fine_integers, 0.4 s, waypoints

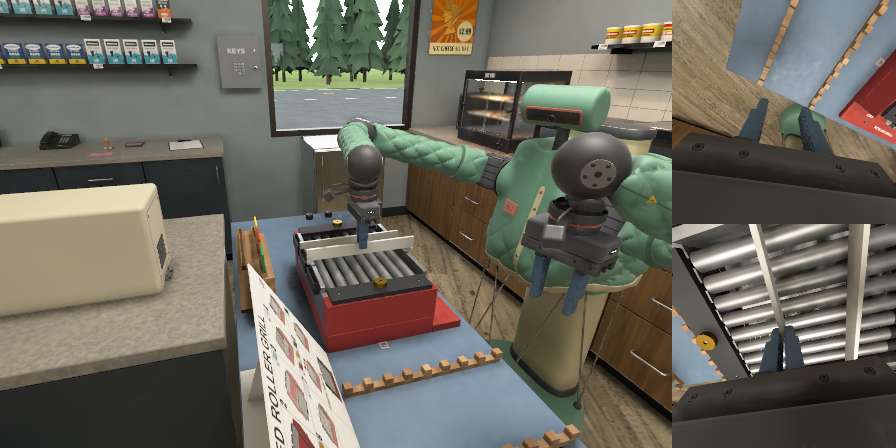R 738 105 193, 0 1 -100, -1 -100 -1, 5. L 583 535 282, 0 0 -100, 24 -97 0, 42. Base. Camera 1038 898 613, -26 -88 -40, -96 28 0
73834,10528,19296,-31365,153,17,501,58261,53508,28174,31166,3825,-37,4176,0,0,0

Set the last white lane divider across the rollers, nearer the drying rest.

73805,10536,18954,-31367,176,15,0,58200,53569,28158,31158,3828,-36,4176,-1,0,2
